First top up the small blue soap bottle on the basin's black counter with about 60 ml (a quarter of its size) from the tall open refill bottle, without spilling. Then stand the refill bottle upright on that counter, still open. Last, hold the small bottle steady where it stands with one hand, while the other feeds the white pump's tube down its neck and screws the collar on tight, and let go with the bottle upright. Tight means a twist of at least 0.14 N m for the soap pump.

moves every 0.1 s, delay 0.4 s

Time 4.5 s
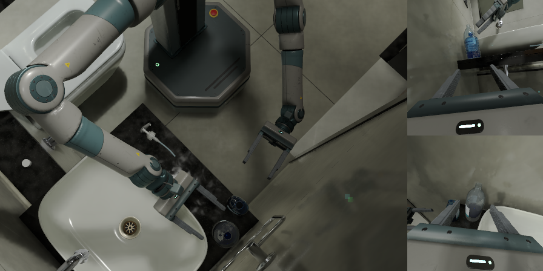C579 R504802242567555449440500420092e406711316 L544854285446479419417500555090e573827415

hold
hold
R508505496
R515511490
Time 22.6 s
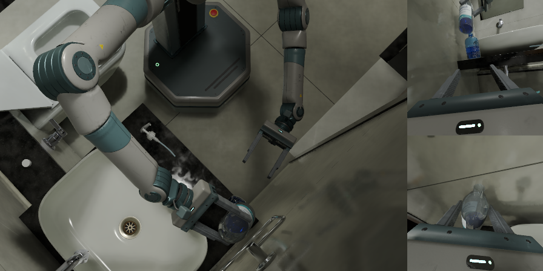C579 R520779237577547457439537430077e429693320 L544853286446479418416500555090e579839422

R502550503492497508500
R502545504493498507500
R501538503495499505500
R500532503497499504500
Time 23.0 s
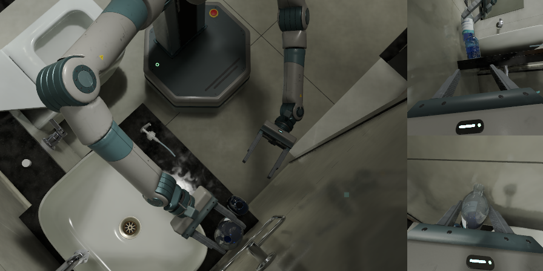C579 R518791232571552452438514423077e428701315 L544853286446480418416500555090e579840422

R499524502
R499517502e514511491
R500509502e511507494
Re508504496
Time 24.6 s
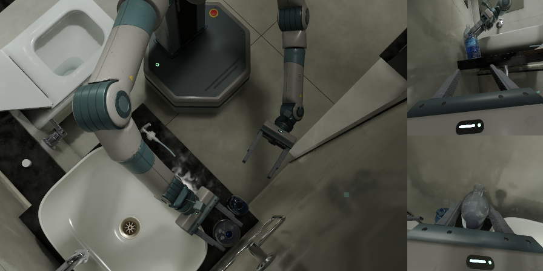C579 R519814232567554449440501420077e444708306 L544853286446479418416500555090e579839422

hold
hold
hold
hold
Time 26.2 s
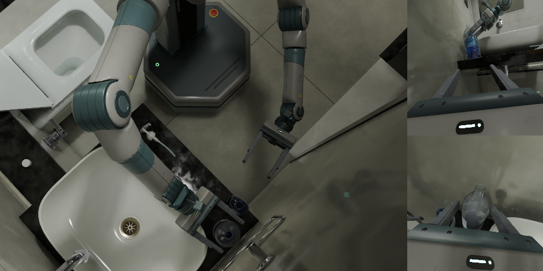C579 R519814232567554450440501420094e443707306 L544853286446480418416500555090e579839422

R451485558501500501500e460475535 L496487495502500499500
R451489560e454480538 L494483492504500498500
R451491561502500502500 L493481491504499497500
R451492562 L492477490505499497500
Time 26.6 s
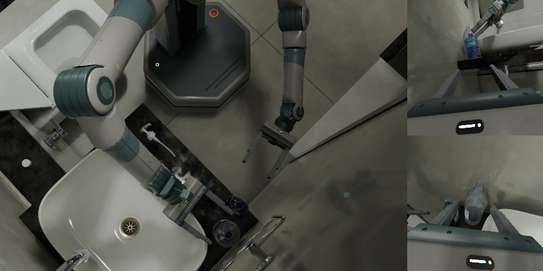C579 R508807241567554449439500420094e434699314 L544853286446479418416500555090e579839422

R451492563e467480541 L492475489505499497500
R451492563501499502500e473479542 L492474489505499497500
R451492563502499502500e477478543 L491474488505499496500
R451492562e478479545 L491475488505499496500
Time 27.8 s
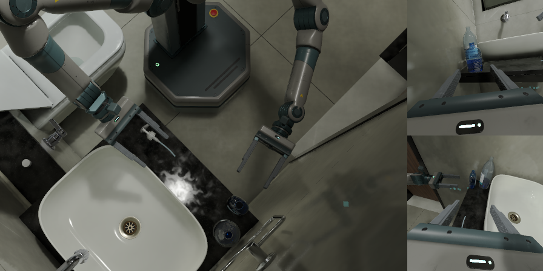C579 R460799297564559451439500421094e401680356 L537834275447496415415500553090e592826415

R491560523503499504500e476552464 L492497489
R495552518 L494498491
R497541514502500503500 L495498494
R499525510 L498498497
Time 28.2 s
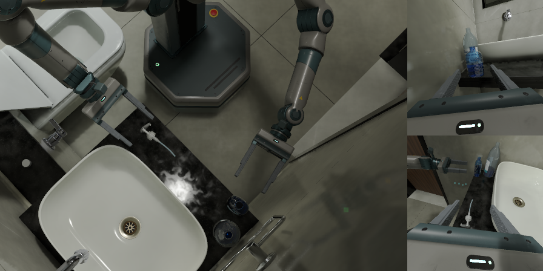C579 R450810312563561452439500420094e393686359 L535831271447499415415500553090e592821410

hold
R500503503
hold
hold
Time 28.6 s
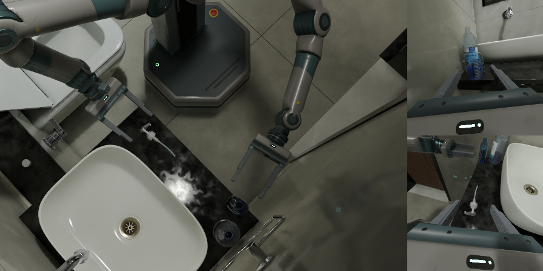C579 R447828318561564454440500420094e385702348 L532830267447500415415500553090e589819407

L499499501
hold
R500499501
hold
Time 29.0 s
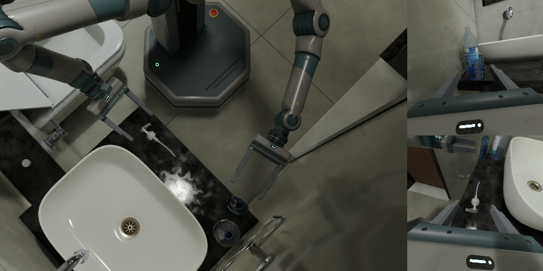C579 R447831319561565454440500420094e385705346 L532830267447500415415500553090e589819406

R501499500
hold
R500499501
hold
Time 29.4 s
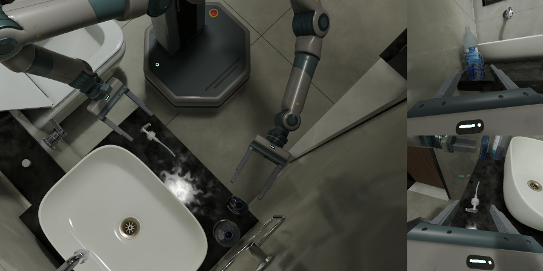C579 R447831319561565455440500420094e385705346 L532830267447500415415500553090e588819406

hold
hold
hold
Le502495497
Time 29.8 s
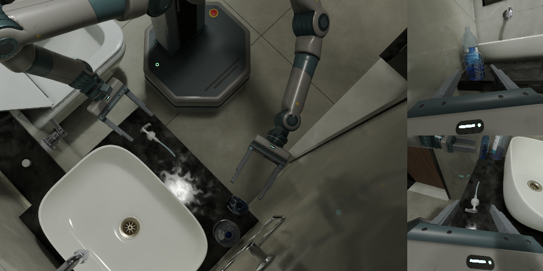C579 R447831319561565455440500420094e385705346 L532830267447500415415500553090e588819406

Le504492496
Le505490495
Le505490495
Le504490495
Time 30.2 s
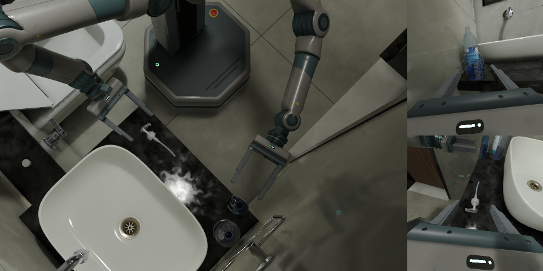C579 R447831319561565455440500420094e385705346 L532830267447500415415500553090e588819406

Le504490495
Le504490495
Le504490495
R502501500500500500460 L499499499e500490493
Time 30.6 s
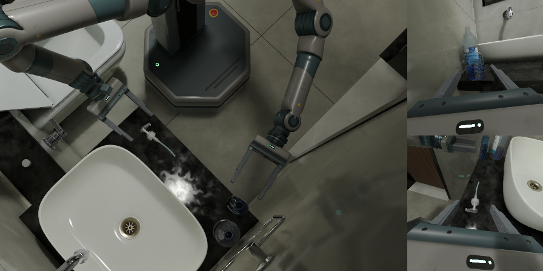C579 R447831319561565455440500420094e385705346 L532830267447500415415500553090e590817405

R508508496500500500460 L493499490e487488485
R514515491500500500467 L487499479e472486477
R517519488 L481499472e460483471
R517520488 L481499471e454483471
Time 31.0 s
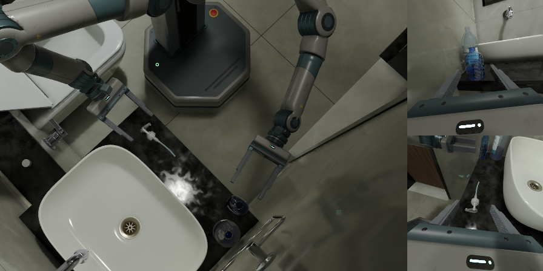C579 R447831319561565455440500420094e385705346 L532830267447500415415500553090e592814404

R515518490 L483498475500499500500e456483475
R513515493 L488498482
R510511495 L492498490
R506508497
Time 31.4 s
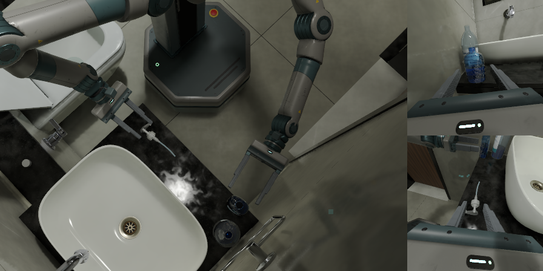C579 R450835317561565455440500420050e384710343 L529831261447500415415500553090e586810399

R504505499
hold
hold
hold
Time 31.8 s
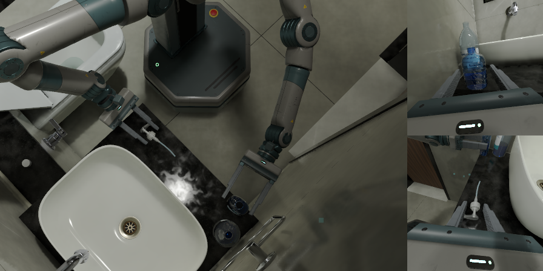C579 R455840313561565455440501420050e383717338 L524831254447500415415500553090e575805392

hold
hold
L501499501
L501500501
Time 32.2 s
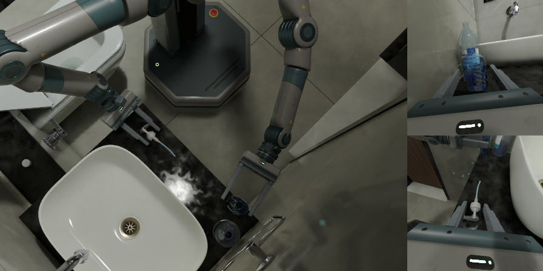C579 R455842313560565454440500420050e383719337 L524830254448500415415500552090e574805391

hold
hold
L500499501
hold
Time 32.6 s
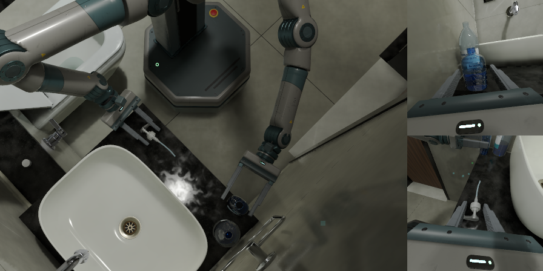C579 R455842313560565454440500420050e383719337 L524830253448500415415500552090e573805391

hold
R501500501500500500491 L500498502500500500491
R501499500
R501499501500500500491 L501498502500500500491
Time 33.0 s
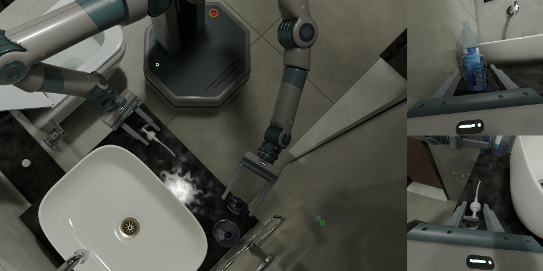C579 R455842313560565454440500420050e383719337 L524831253448500415415500552090e573805391

R501499501
R501499501500499500491 L500499502500500500491
R501497501 L500499502
R501487501500499500492
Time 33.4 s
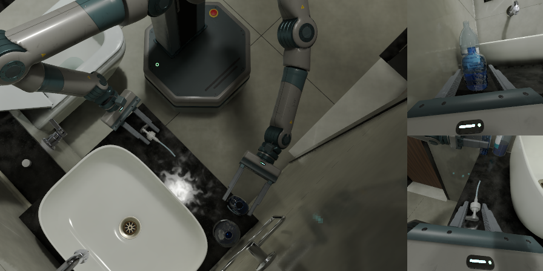C579 R455842313560565454439500420041e383719337 L524831253448500415415500552081e573805391

R501473500499499500500
R505458496497496503492 L500499502500500500491
R510448490493491506500
R518444480488484510500 L498499504
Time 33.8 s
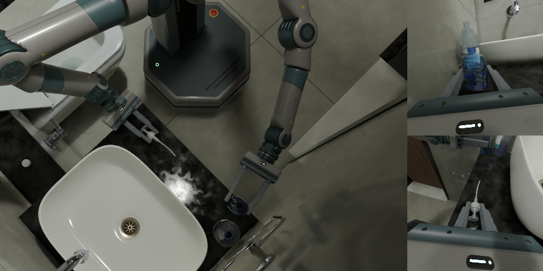C579 R456841313560566455440500420028e383719337 L524831253448500415415500552069e573805391

R525445472484477514500e527448518 L496499505
R529447467482473517500e530452514 L494499507
R531448465480472518500 L493499507
R532449465480471519500 L493499508
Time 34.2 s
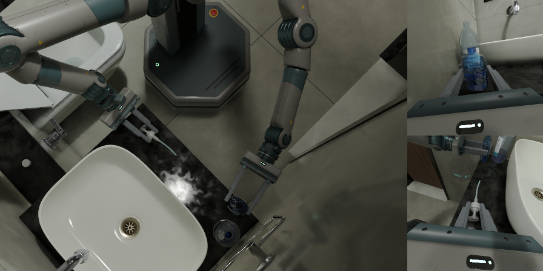C579 R457831311560566455443496418028e385707343 L524831253448500415415500552069e573805391

R532451466480472519500 L493499508
R529458469482475518500 L493499508
R526466474484478516500 L494499506
R522472477486481515500e482515502 L495499506
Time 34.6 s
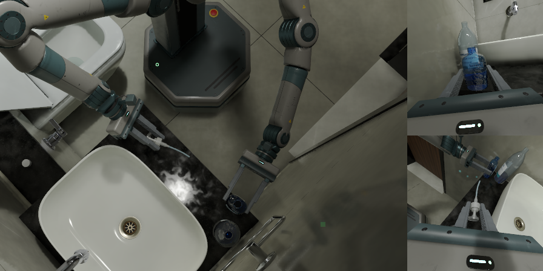C579 R465814301560569459469473409028e394691349 L523831254448500415415500552069e574806392

R524473477486480517500e476525496 L495499506
R527471474484478520500e487521487 L494499507
R531471473483476523500e512506477 L495499506
R535473472482476526500e527496471
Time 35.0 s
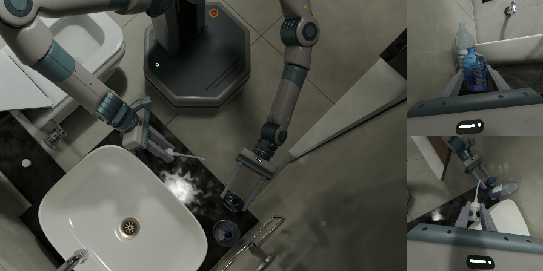C579 R475801291557573463504452412028e400683353 L521831256448500415415500552069e576808394

R537477474482476528500e538492467
R537480474482476529500e539497463
R536483475482477529500e544497462
R536486475482478529500e546501460
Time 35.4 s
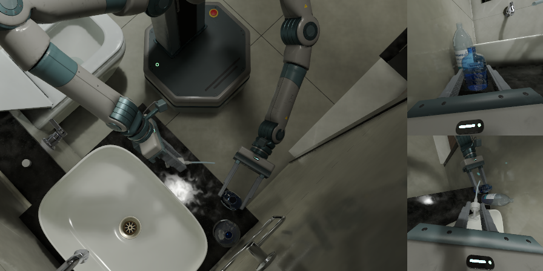C579 R482794284552577463530443423028e396688350 L519831257448500415415500552069e577810395

R536488476482479530500e549504460
R537489476482479530500e552507460
R537489477483479530500e552510461
R536489478483480529500e552512464
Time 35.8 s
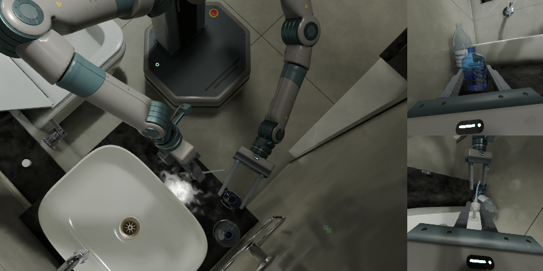C579 R495786274534584459569447451028e408686340 L519831258448500415415500552069e577810395

R533490480484482527500e547514467
R529491483486484524500e542515472
R523496488489488518500e532516476
R516503492493491512500e523516480
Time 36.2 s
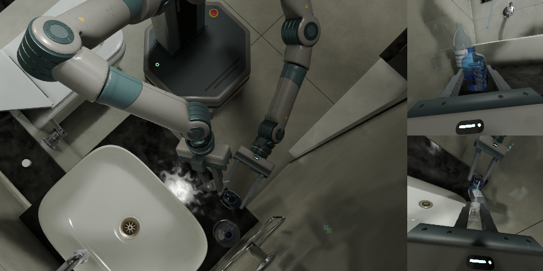C579 R506783266517584448592468478028e424686328 L519831258448500415415500552069e577810395

R509507496496495507500e514513486
hold
hold
hold
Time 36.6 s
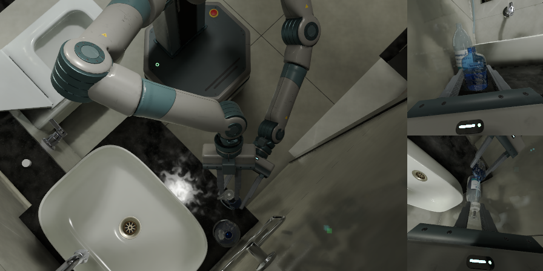C579 R515781260505579438600491498028e438690319 L519831258448500415415500552069e577810395

hold
R500506500
R500513498
R500521498
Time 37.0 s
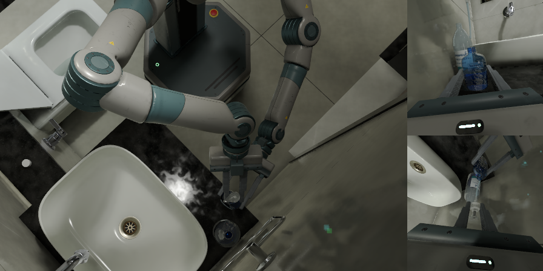C579 R518782258503576435600500504028e441693316 L519831258448500415415500552069e577810395

R500526499
R501529502
R502530503499499500500
R504530504
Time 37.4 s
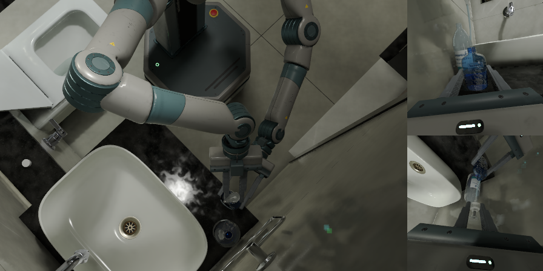C579 R518784258503576435600500504028e442694315 L519831258448500415415500552069e577810395

R504530505
R503530504500500500500
R502530503
R501529502
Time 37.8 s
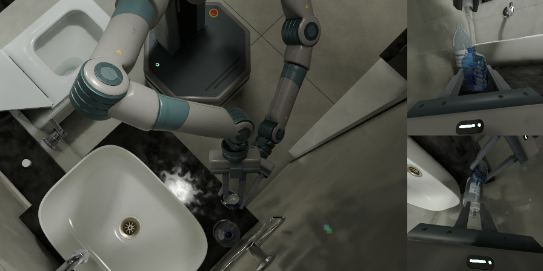C579 R519793258503576435600500504028e445698312 L519831258448500415415500552069e577810395

R500527502
R500524502
R500520502
R500516502
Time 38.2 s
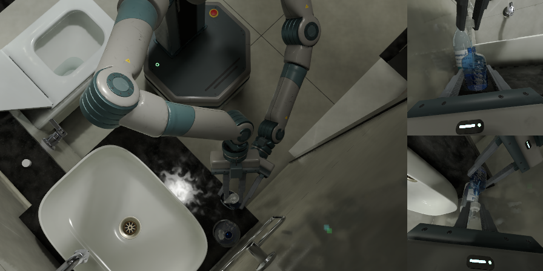C579 R520803258503576434600500504028e449702309 L519831258448500415415500552069e577810395

R500512502
R500508502
hold
L500499501
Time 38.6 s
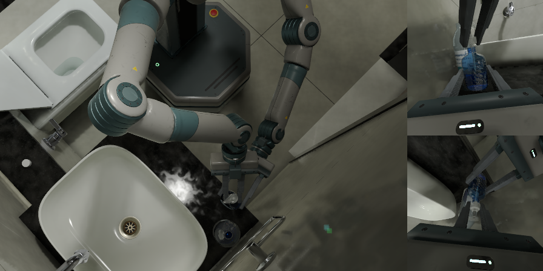C579 R520812258503576434600500504028e452706306 L519831258448500415415500552069e577810395

hold
hold
hold
hold
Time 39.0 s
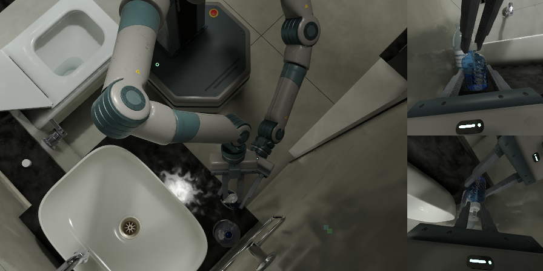C579 R520815258503575434600500504028e453708305 L519831258447500415415500553069e577810395

hold
hold
hold
R500499501500500500500
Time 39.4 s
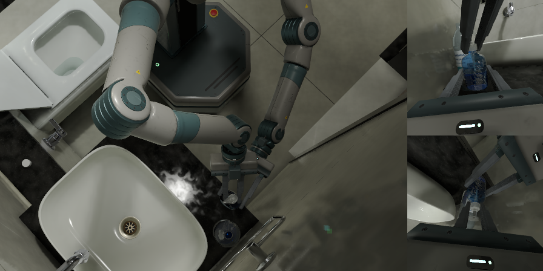C579 R520815258503575434600500504028e453708305 L519831258448500415415500552069e577810395

hold
hold
hold
hold
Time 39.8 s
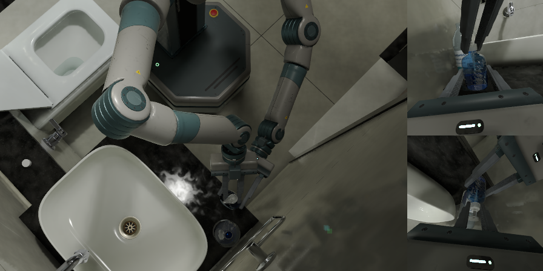C579 R520815258503575434600500504028e453708305 L519831258448500415415500552069e577810395

hold
hold
hold
R500499501500500500514
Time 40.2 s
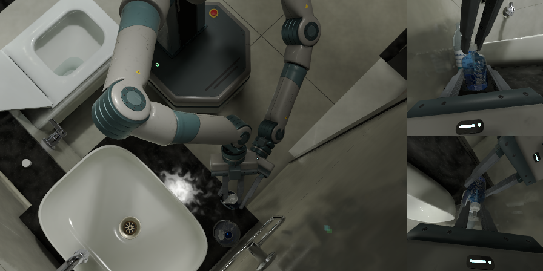C579 R520815258503575434600500504028e453708305 L519831258448500415415500552069e577810395

hold
hold
L500499502499500500500
R500497503501500500500
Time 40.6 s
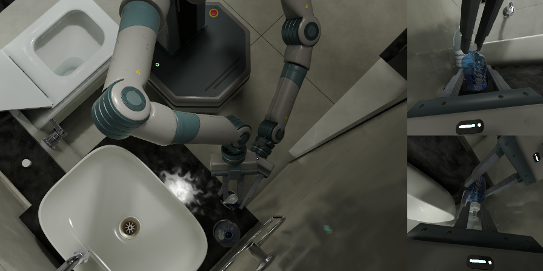C579 R520815258503575434600500504028e453708305 L519831258448500415415500552069e577810395

R500488511506500500500
R499477519512502500500e483490507
R498468519520511497500e477492507
R498466515525521494500e481496505
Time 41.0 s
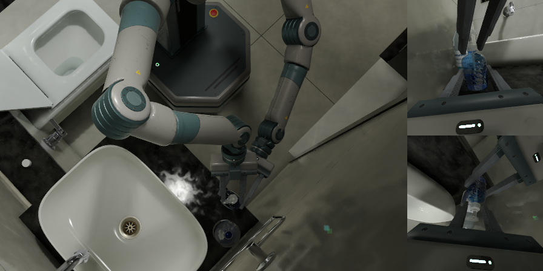C579 R520815258503575434600500504042e453708305 L519831258448500415415500552069e577810395

R499471506527531490500
R501478499526537489500
R502486495525541488500
R502494494524542488500
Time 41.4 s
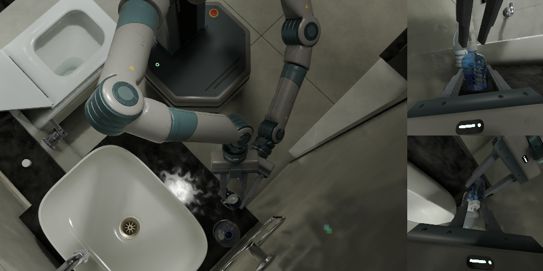C579 R519810262501582442600500501042e449706306 L519831258448500415415500552069e577810395

R502500495523542488500
R502506495522540489500
R502518497517531492500
R502529498511520495500
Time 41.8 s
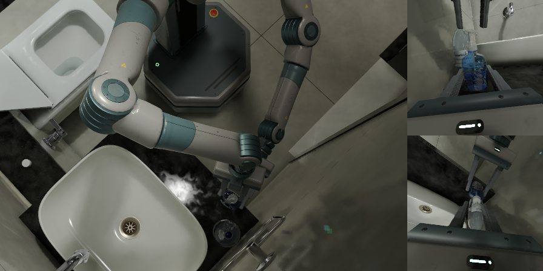C579 R519802262494595469593494464042e447706307 L519831258448500415415500552069e577810395

R501534500
R500531501501504499500
R500520501
hold
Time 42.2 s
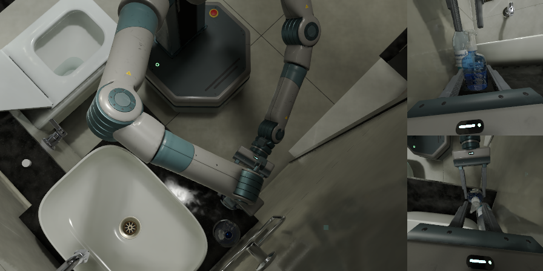C579 R520804260498600496568498426042e450711304 L519831258448500415415500552069e577810395

hold
R500500502500500500500
hold
hold
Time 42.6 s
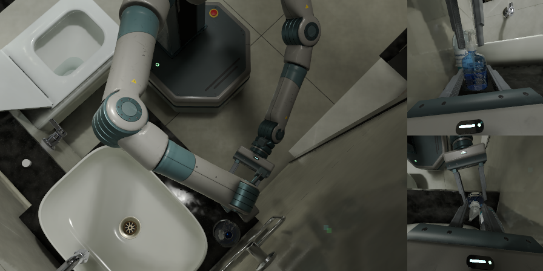C579 R520814260500600500561500421042e451716301 L519831258448500415415500552069e577810395

R500499501500500500460
R500499501500500500460
R500499501500500500462
hold
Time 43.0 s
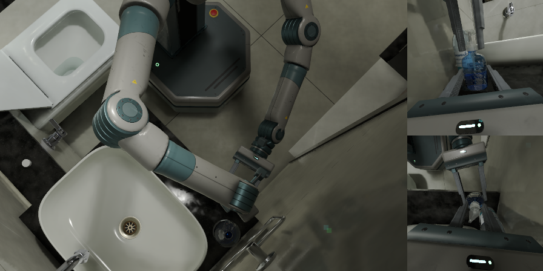C579 R520815260500600500561500421042e451717301 L519831258448500415415500552069e577810395

hold
hold
R500499502500512500500
R500499502500534500500
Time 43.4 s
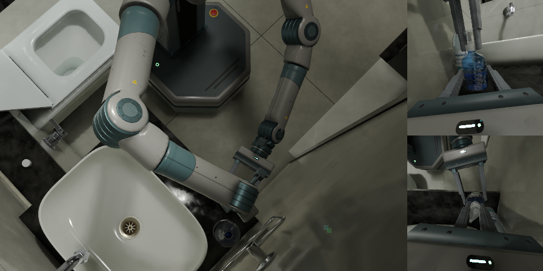C579 R520815260500600500561500421028e452717301 L519831258448500415415500552069e577810395

R500499502500555500500
R500499502500568500500
R500499501500573500500
R500499501500575500500
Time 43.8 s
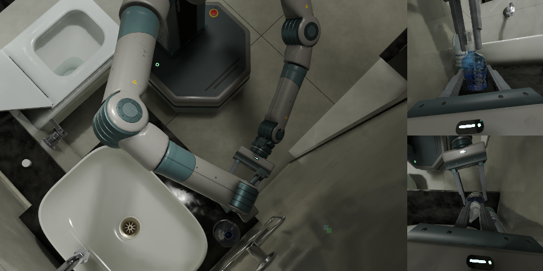C579 R520815259500600501559500419028e452717301 L519831258448500415415500552069e577810395

R500499501500575500500
R500499501500575501500
R500499501500575501500
R500499501500576501500
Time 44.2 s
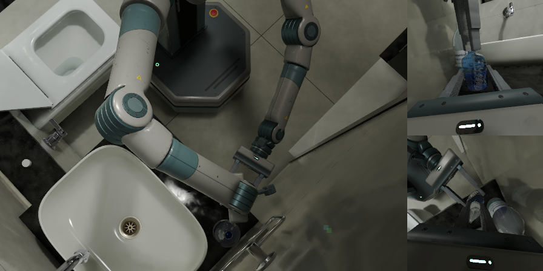C579 R520815260501600500498500400028e455712303 L519831258448500415415500552069e577810395

R500499501500576500500
R500499501500576500500e526487508
R500499501500575500500e519493505
R500499501500575500500e512499501
